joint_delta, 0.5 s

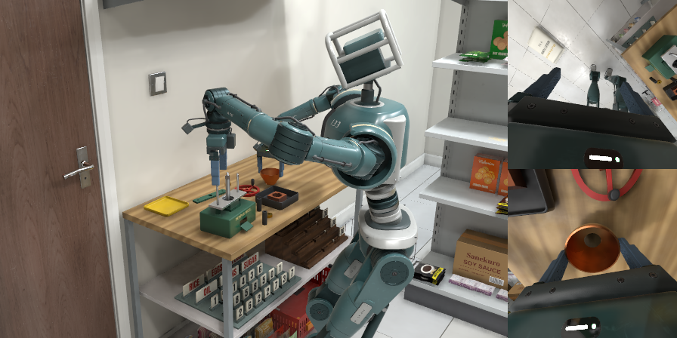R joints 82 85 -107 88 -90 65 -64, 364 -545 59, -1 0 -100, 92 -40 -1, 91. L joints 122 50 -104 100 112 -97 50, 442 237 354, 0 0 -100, 0 -100 0, 110. Torso joints 413. Base. Camera 184 1636 904, 11 -93 -35, -99 -11 0

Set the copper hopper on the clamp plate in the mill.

R560480564629472627651490 L496502498505496505501500 T505 B500500500
